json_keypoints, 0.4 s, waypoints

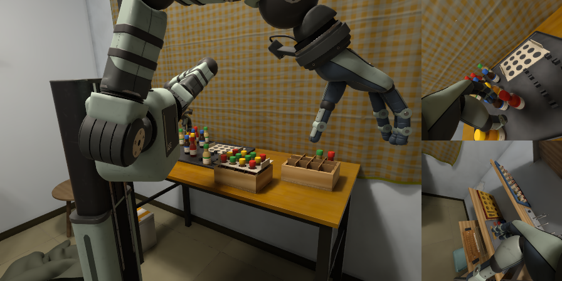R 470 -306 379, 0 0 -100, 100 0 0, 81, tips 13 -10 103, 18 89 104, 3 90 105, -11 90 102. L 37 648 165, 1 0 -100, -21 -98 0, 34, tips 13 -16 105, 20 -63 105, 5 -63 106, -9 -34 55. Base. Camera 310 -656 472, -11 96 -27, 99 10 -4
{"right": {"points": [469.8, -306.2, 499.3, 419.3, -306.1, 379.4, 519.9, -306.2, 379.3], "thumb": [12.5, -10.3, 103.3], "index": [17.8, 89.0, 104.3], "middle": [3.3, 89.6, 105.3], "ring": [-10.5, 89.9, 102.2]}, "left": {"points": [35.9, 648.1, 285.2, 31.5, 621.3, 165.2, 42.8, 674.4, 165.3], "thumb": [12.6, -16.2, 104.8], "index": [20.4, -63.0, 104.9], "middle": [4.9, -63.1, 105.6], "ring": [-8.6, -33.7, 55.4]}, "base": [0.0, 0.0, 0.000]}

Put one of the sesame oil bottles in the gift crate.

{"right": {"points": [469.9, -306.1, 499.3, 419.5, -306.0, 379.4, 520.1, -306.1, 379.3]}, "left": {"points": [-70.8, 686.9, 269.7, -69.9, 660.9, 149.4, -68.9, 715.1, 150.0], "thumb": [12.5, -16.4, 104.8], "index": [20.4, -63.1, 104.9], "middle": [4.9, -63.2, 105.6], "ring": [-8.6, -33.7, 55.5]}, "base": [-0.1, 0.0, 0.000]}
